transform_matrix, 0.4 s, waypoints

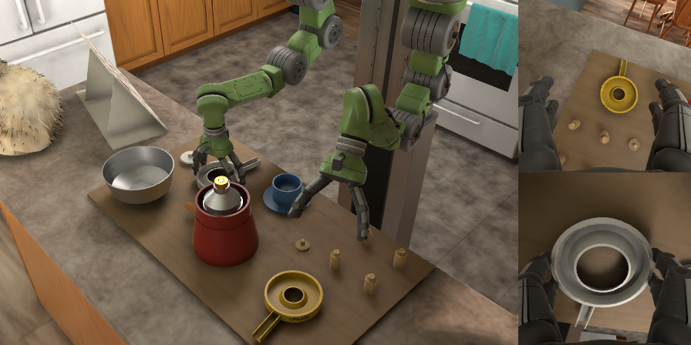R 477 -161 40, 0 0 -100, 22 -98 0, 122, tips 19 -72 146, 18 65 148, -18 66 148, -18 -72 146. L 572 320 246, 61 21 -77, 33 -94 0, 126, tips 18 74 147, 18 -75 146, -18 -75 146, -18 74 146. Base. Camera 1249 840 1057, -53 -57 -63, -72 69 -1
right matrix: 0.976 0.220 -0.003 0.477 0.220 -0.976 0.001 -0.161 -0.002 -0.002 -1.000 0.040; gripper: 0.122; thumb: 0.019 -0.072 0.146; index: 0.018 0.065 0.148; middle: -0.018 0.066 0.148; ring: -0.018 -0.072 0.146
left matrix: 0.722 0.335 0.605 0.572 0.258 -0.942 0.213 0.320 0.642 0.002 -0.767 0.246; gripper: 0.126; thumb: 0.018 0.074 0.147; index: 0.018 -0.075 0.146; middle: -0.018 -0.075 0.146; ring: -0.018 0.074 0.146
base: 0.000 0.000 0.000

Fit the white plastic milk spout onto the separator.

right matrix: 0.998 0.065 -0.002 0.480 0.065 -0.998 0.001 -0.157 -0.002 -0.001 -1.000 0.090; gripper: 0.107; thumb: 0.019 -0.068 0.148; index: 0.018 0.049 0.151; middle: -0.018 0.051 0.151; ring: -0.018 -0.050 0.151
left matrix: 0.728 0.329 0.601 0.572 0.253 -0.944 0.211 0.320 0.637 -0.001 -0.771 0.246; thumb: 0.018 0.073 0.147; index: 0.018 -0.074 0.146; middle: -0.018 -0.074 0.146
